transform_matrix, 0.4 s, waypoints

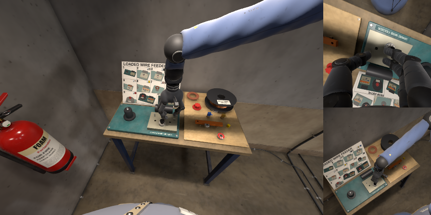R 587 28 112, 0 1 -100, -28 96 1, 31, tips 0 -27 176, 15 26 178, -15 27 178. Camera 136 10 613, 70 11 -71, 15 -99 0
matrix: -0.960 -0.279 -0.005 0.587 -0.279 0.960 0.005 0.028 0.003 0.006 -1.000 0.112; gripper: 0.031; thumb: 0.000 -0.027 0.176; index: 0.015 0.026 0.178; middle: -0.015 0.027 0.178

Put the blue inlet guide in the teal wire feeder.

matrix: -0.950 -0.312 -0.010 0.656 -0.312 0.950 0.002 -0.125 0.009 0.005 -1.000 0.103; index: 0.015 0.025 0.178; middle: -0.015 0.026 0.178
